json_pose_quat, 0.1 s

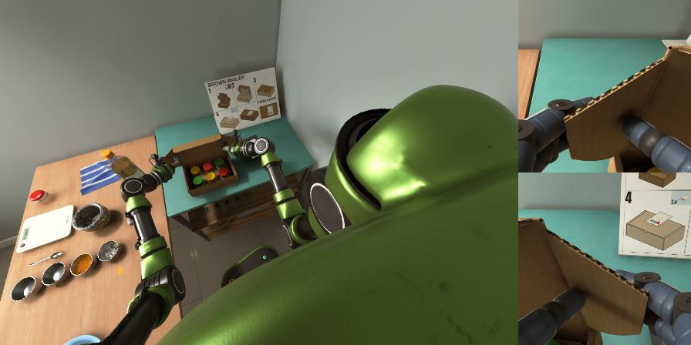R 641 -256 972, 88 -2 -47, -3 -100 0, 22, tips 0 -23 145, 12 12 147, -12 21 147. L 707 28 973, 80 -37 -47, -41 -91 0, 22, tips 0 21 145, 12 -12 147, -12 -23 147. Base. Camera 89 -40 1654, 41 -29 -87, -58 -81 0
{"right": {"position": [0.641, -0.256, 0.972], "rotation": [0.006, 0.859, -0.011, 0.513], "gripper": 0.022, "thumb": [0.000, -0.023, 0.145], "index": [0.012, 0.012, 0.147], "middle": [-0.012, 0.021, 0.147]}, "left": {"position": [0.707, 0.028, 0.973], "rotation": [0.109, 0.839, -0.181, 0.502], "gripper": 0.022, "thumb": [0.000, 0.021, 0.145], "index": [0.012, -0.012, 0.147], "middle": [-0.012, -0.023, 0.147]}, "base": [0.000, 0.000, 0.000]}

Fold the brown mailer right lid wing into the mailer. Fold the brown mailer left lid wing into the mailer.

{"right": {"position": [0.633, -0.249, 0.974], "rotation": [0.046, 0.854, -0.074, 0.514], "gripper": 0.000, "thumb": [0.000, -0.010, 0.141], "index": [0.012, 0.003, 0.142], "middle": [-0.012, 0.010, 0.143]}, "left": {"position": [0.697, 0.024, 0.974], "rotation": [0.074, 0.849, -0.122, 0.508], "gripper": 0.002, "thumb": [0.000, 0.009, 0.141], "index": [0.012, -0.005, 0.143], "middle": [-0.012, -0.012, 0.144]}}
